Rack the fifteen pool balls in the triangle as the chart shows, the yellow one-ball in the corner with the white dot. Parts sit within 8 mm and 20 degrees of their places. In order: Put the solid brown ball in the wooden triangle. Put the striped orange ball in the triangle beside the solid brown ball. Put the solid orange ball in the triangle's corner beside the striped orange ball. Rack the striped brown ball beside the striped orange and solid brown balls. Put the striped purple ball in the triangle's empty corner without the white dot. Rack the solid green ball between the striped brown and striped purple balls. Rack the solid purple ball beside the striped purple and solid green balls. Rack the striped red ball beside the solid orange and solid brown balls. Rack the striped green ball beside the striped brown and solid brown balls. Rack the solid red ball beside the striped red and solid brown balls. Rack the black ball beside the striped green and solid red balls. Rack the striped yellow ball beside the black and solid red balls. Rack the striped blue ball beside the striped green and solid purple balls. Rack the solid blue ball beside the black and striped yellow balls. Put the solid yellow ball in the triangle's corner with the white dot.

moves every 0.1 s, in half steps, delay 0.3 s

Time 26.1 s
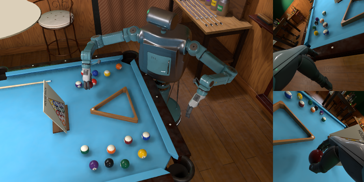C543 R420794579502599517485517403051t515513624i521579626m504579625e429755665 L598787511511599513567483572096t515512623i521394624m504394625e663756564

B504507488
R500500500 B507514478
B510521467
B514527457
B517532449
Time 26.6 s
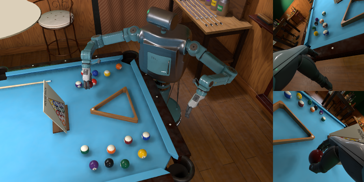C543 R419794581503599516483517403051t515513624i521579626m504579625e431755667 L595786508512599512569483571096t515512623i521394624m504394625e661756558

B520536441
B522540435
B524543430
B525545426
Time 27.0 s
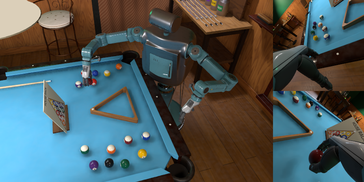C543 R417794591505599516469517406051t515513624i521579626m504579625e442755675 L581787494513599511578483560096t515512623i521394624m504394625e653756532

B526546423
B526546423
B526545424
B525544426
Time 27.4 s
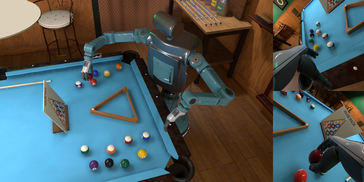C543 R417794607509599514449517415051t515513624i521579626m504579625e460755684 L556787476515598508589483541096t515512623i521394624m504394625e633756497

B524543430
B522540436
B519535442
B516530449
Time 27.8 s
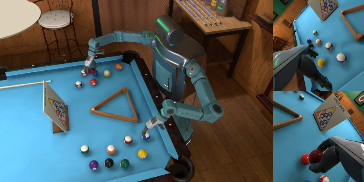C543 R420794624512599512431517430051t515513624i521579626m504579625e480755689 L524787465517598504597483519096t515512623i521394624m504394625e605756467

B514525458
L502500501499500502500 B511520468
B507514478
B503507489
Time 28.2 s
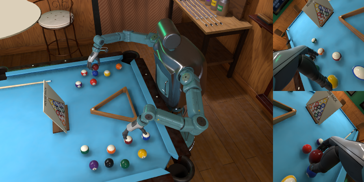C543 R425794636514599510420517443051t515513624i521579626m504579625e494755689 L500787461517598501598483502096t515512623i521394624m504394625e582756450

hold
hold
hold
hold
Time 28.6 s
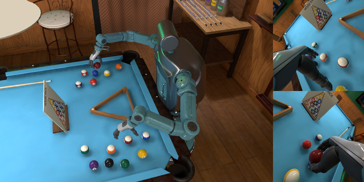C543 R427794640514599509417517447051t515513624i521579626m504579625e498755689 L492787460517599499599483497096t515512623i521394624m504394625e576756446

hold
L492508501502502501500
L471524504505508504500e485508503
L444546505508516509500e472510505
L425564505508520515500e458516509
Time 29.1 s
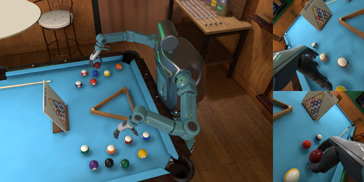C543 R427794640514599509417517447051t515513624i521579626m504579625e498755689 L492787460517599500599483497096t515512623i521394624m504394625e576756447

L418576502504520517500e453518513
Rt500514498i500491499 L420576499499520517500e452514514
L433562496496516515500e458508512
L455542494495510512500e472504508
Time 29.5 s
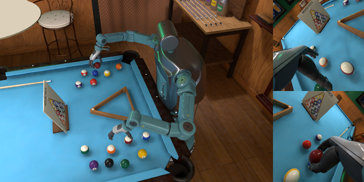C543 R427794640514599509417517447051t515513624i521579626m504579625e498755689 L480797462510599503598491485096t515512623i521394624m504394625e568759449

L478522495496504507500
hold
hold
hold
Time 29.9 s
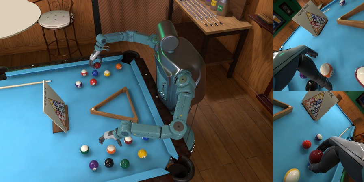C543 R427794639514599509417517447051t515513624i521579626m504579625e498755689 L467809461501600501597499475096t515512623i521394624m504394625e561760451

R504500493 Lt500497501i500503501m500503500
R508500484 Lt500492501i500508501m500509500
R517502470 Lt500488501i500511501m500512500
R526502457 Lt500488500i500512500m500512500
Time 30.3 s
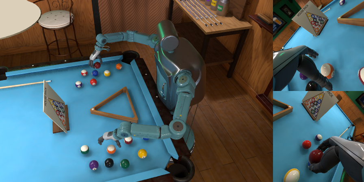C543 R427794639514599509417517447051t515513624i521579626m504579625e498755689 L467809460500600500597500475096t515512623i521394624m504394625e561760451

R534504437501500498500 Lt500489500i500511500m500512500
R541504422501498498500 Lt500497500i500502500m500502500
R548504415501498498500 Lt500492500i500505500m500504500
R552506410501498496500 Lt500497500i500503500m500503500
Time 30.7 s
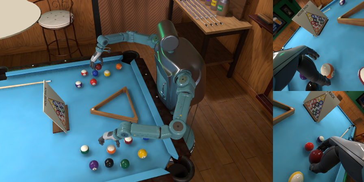C543 R431795632514599509417517447051t515513624i521579626m504579625e497757687 L467809460500600500597500475077t515499624i521408625m504407625e561760451

R553506406 Lt500495500i500503500m500503500
R552506403503498497500 Lt500499500i500501500
R553506406 Lt500497500i500502500m500501500
R553506406500498497500e469514437 Lt500501500i500501500
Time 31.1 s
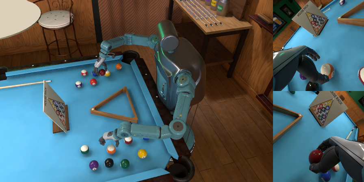C543 R442796614516598510418519446051t515513624i521579626m504579625e492761680 L467809460500600500597500475065t515492624i521414626m504413625e561760451

R553506406500498497500e468512432
R551506405503498497500e470514423
R551506405503498497500
R553506406
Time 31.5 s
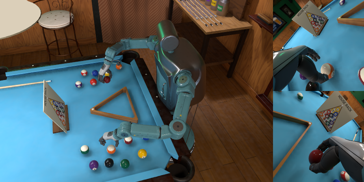C543 R453798593518598512419521446051t515513624i521579626m504579625e485765666 L467809460500600500597500475062t515491624i521415626m504414625e561761451

R554506407500498497500
R551506407501498496500
R549508408
R549510410501500498500
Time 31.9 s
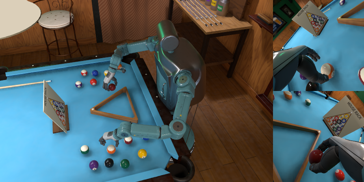C543 R464799573519597513420523445051t515513624i521579626m504579625e480768648 L467809460500600500597500475063t515492624i521415626m504414625e561760451

R543516427
R532520443e503494450
R519524469e497488479
R506520490e495490496
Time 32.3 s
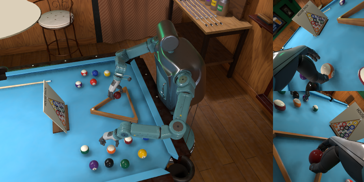C543 R475801554521597514421526445051t515513624i521579626m504579625e481770629 L467809460500600500597500475063t515492624i521415626m504414625e561760451

R500512500t502514499i499491499
hold
hold
hold
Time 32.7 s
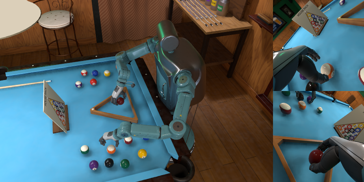C543 R478806548521597515421526445051t515513624i521579626m504579625e480768627 L467809460500600500597500475063t515492624i521415626m504414625e561761451

R503512497 L501510498
R502526494 L501520498
R502542494 L503536497
R501552496502498501500 L503544497
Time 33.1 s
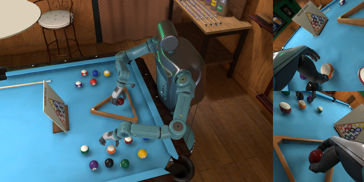C543 R478806548521597514421525445051t516513624i521579626m504579625e480769627 L467809460500600500597500475063t515492624i521415626m504414625e561761451

R501552498 L503542497
R500542500 L501532498
R500528500 L500522500
R500516500t500514498m501495499 L499514502
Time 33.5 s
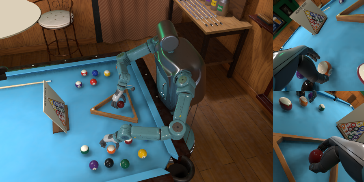C543 R478816547521597515421526444051t516513624i521579626m504579625e482773626 L467817460500600500597500475063t515492624i521415626m504414625e561764452

hold
L500502500
hold
hold
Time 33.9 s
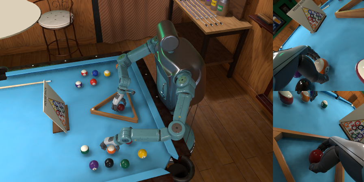C543 R478822547521597515421526444051t516513624i521579626m504579625e483775627 L467821460500600500597500475063t515492624i521415626m504414625e561765452

R500500500t500511499i500493499m500496499 L501502498t500497500i500502500m500503500
Rt500504500i500498500m500499500 Lt500495500i500504500m500505500
Rt500499500i500501500m500501500 L501502498i500504500m500505500
R500498500t500499500i500501500m500501500 Lt500496500i500505500m500505500
R500490500t500498500i500502500m500502500 Lt500496500i500505500m500505500
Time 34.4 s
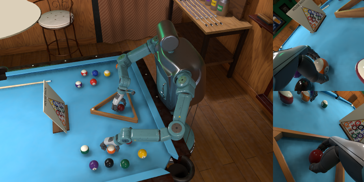C543 R478822547521597515421526444051t515513624i521579626m504579625e483775627 L467822460500600500597500475061t515491624i521416626m504415625e561765452

R498482499t500498500i500502500m500502500 Lt500501500i500499500m500505500
R496466499t500495500i500505500m500505500 Lt500498500i500501500m500501500
R495450503t500497500e487472500 Lt500492499i500504499m500501499
R493436518498498499500e483466514 Lt500486499i500508499m500502499
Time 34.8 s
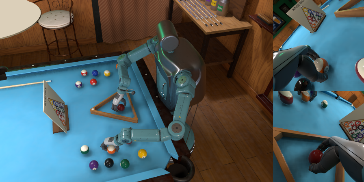C543 R478820547521597515421525444056t515511624i521581626m504581626e483775627 L468822459500600500597500475054t515488625i521420626m504421626e561765452

R489432541497496500500 Lt500486499i500508499m500504499
R491450570497494503500 L500492503t501486498i500509499m500505499
R491472594496492505500 L500482503m500506499
R492488606496492505500 L499464502
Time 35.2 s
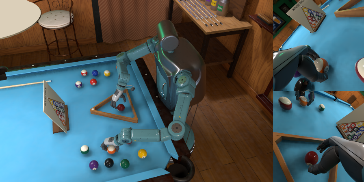C543 R477809550521597514422525443063t515507624i521585626m504586626e480769630 L468822459500600500597500475052t515487624i521420625m504421625e561765452

R494496610495492503500 L502448504500502500500i499510499
R495502608497490503500 L506434518500508500500
R495502608496490505500e539480624 L510430537498514499500
R495500608495490503500e549470625 L517444564498524499500
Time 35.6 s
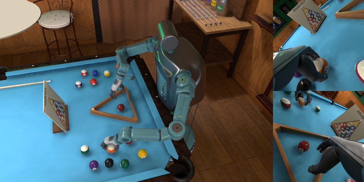C543 R475803569516598512424520438063t515507624i521586626m504586626e482768654 L468817460500600500597500475051t515487624i522420625m504421625e562763451

R494500610495492503500e563466621 L523462585498532499500
R493502609496492505500e574458614 L528482597498536496500
R493502609496490505500 L530492601498536496500
R494500610496490505500 L529498602500534497500
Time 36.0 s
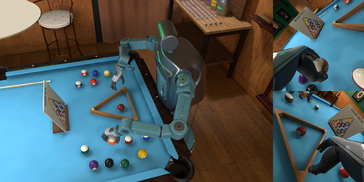C543 R474804592512599509428515432063t515507624i521586626m504586626e492763680 L471805470501600499593499462051t515487624i521420625m504421625e562760450

R494500610495492503500 L529498602500534497500e481506507
R494500610495492503500 L529496602497536497500e473504511
R493500609496492505500 L529496602497536497500e467506514
R494502610496490505500 L530496601500536497500
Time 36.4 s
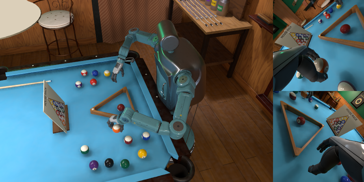C543 R473804615508599507433510427063t515507624i521586626m504586626e512750701 L477803491502600497580496440051t515487624i521420625m504421625e560761451

R494502610495490503500 L530496601500536497500
R493500609495490506500 L529496602498534496500
R493500609495492506500 L529498602498534496500
R494504607496492505500e546478504 L527498598498532499500
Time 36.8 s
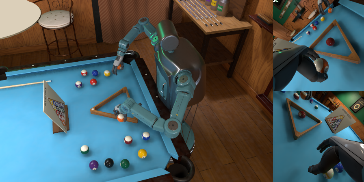C543 R471804638505600504438506422063t515507624i521586626m504586626e530734709 L483802513503600494561494421051t515487624i521420625m504421625e552763455

R493506601497492503500e537496505 L527502593498528499500
R496514583 L523508579498518499500
R497522563499496502500 L517516561501510498500
R497524534500498500500 L511520533
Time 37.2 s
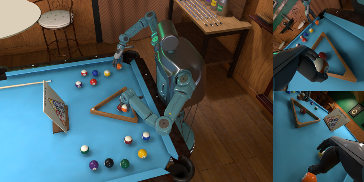C543 R470805661501600500442501419063t515507624i521586626m504586626e541728711 L490802534502600492540492409051t515487624i521420625m504421625e540766463

R500522513 L505518512
R502514501 L500510503
hold
L500500500
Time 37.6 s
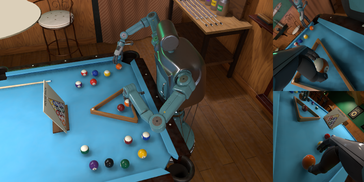C543 R469809673500600499444499417063t515507624i521586626m504586626e541729711 L493805545503600492534491406051t515487624i521420625m504421625e537769467

hold
R500502500 L500502500
R500510500 L498512499
R500518500 L498524499
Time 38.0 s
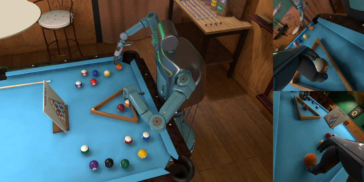C543 R469810673500600500444500417063t515507624i521586626m504586626e541729711 L493807545503600492534492406051t515487624i521420625m504421625e537769467

R497530500 L498540499
R497540500500500503500 L500552500
R500540500 L500550500499500502500
R502532501 L500542500
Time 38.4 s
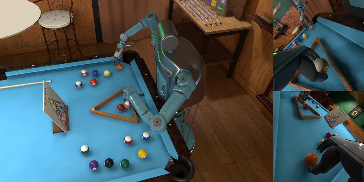C543 R469814673500600500444500417063t515507624i521586626m504586626e539731711 L493812545503600492534491406051t515487624i521420625m504421625e538772468

R500522500 L500528500
R498512499 L500516500
R500506500 L500506500
hold
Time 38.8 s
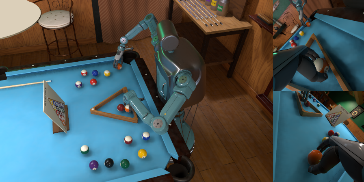C543 R469821673499600500444499417063t515507624i521586626m504586626e537733711 L493821545502600491534491406051t515487624i521420625m504421625e540776469

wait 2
Rt500506500i500496500m500495500 L500500500t500493500i500504500m500502500
R500502500 Lt500501500i500501500m500501500
Ri500496500m500495500 Li500499500m500499500
Rt500504500i500495500m500495500 L500498500t500501500i500498500m500498500
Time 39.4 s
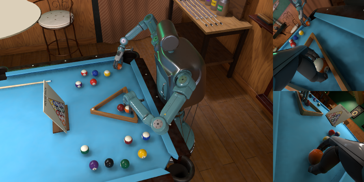C543 R469821673499600500444499417062t515508624i521585626m504585626e537733711 L493822544502600492534491406052t515487624i521420625m504421625e541776469

Rt500499500m500495500 L500492500t500501500i500497500m500497500
Rt500502500i500499500m500499500 L500482500t500502500i500497500m500497500
Rt500508499i500497499m500499499 L500466500t500504500i500496500m500495500
Rt501514499i500495499m500498499 L500450497500498500500t500503500e486472491
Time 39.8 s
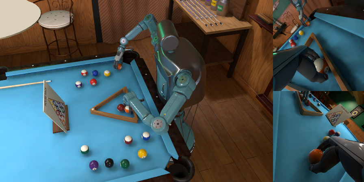C543 R469822673499600500444499417053t515512625i521580626m504579626e536733711 L493821545502600492534491406056t515489624i521418625m504419625e541776469

Rt501514498i500493499m500497499 L498436480500494500500
Rt501514498i499491499m500494499 L499434460503490500500
R500492500 L501448430503484500500
R501480498 L503470406502480501500
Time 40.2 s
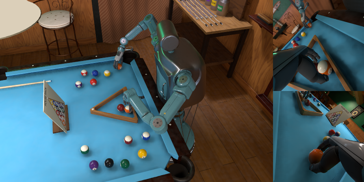C543 R469822673499600500444499417052t516514624i521580625m504580625e537733711 L492811543502600492536491407063t515492624i521414625m504415625e539771466

R501462498 L503488393503478503500
R501446496500498500500 L505496392504480501500
R504434477498494499500 L503500393504480501500
R509430455496488499500 L502500392503478503500
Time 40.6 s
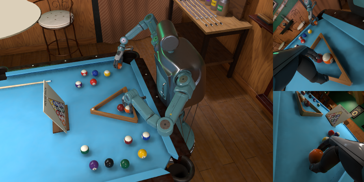C543 R469818673499600500444499417051t516514624i521580625m504580625e538732711 L493804525502600494548494413063t515492624i521414625m504414625e551765456

R514446431491478498500 L503500390503478503500
R516468412490470497500 L505500392503480503500
R517486402487466497500 L502502395502480501500
R518494400487464497500 L503506400502482501500
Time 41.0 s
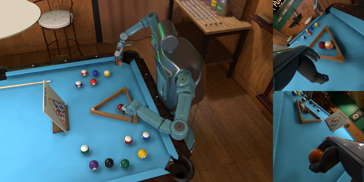C543 R471805664500600497451497413051t516514624i521580625m504580625e541729711 L493803502501600498561497421063t515493624i521414625m504414625e568759449

R519498399487464497500 L504514417502488501500
R518498400487464497500t499514498 L503522437500492500500
R518498400485464496500 L500524466
R518498400487464497500 L500522487
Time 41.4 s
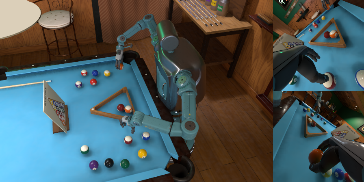C543 R475803642504599488475490404051t516514624i521580625m504579625e531735710 L494805482500600500570500429063t515493624i521414625m504414625e578754446

R518498400487464497500 L500514497
R518498400487464497500
R517498402487466497500e426546451
R517498402487466497500e425542443
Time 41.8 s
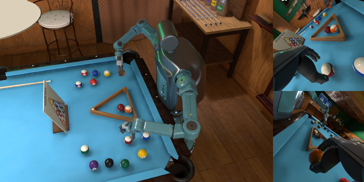C543 R479803621511598481501481402051t514514624i521580625m504580625e517745704 L494809477501600499572499430063t515493624i521414625m504414625e579755446

R518496400487464497500
R518496400487464497500t501514499
R518498400486466498500
R518498400486466498500
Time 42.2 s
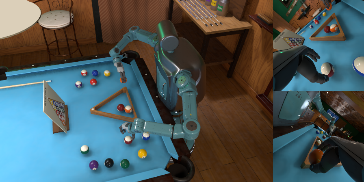C543 R483802599519595476526472408051t514514624i521580625m504580625e501755692 L494809477501600499572499430063t515493624i521414625m504414625e579755446

R518498400487464497500e444534398
R517496399487464497500e449526390
R517498399487466497500e458524384
R519498399487466497500e468524379
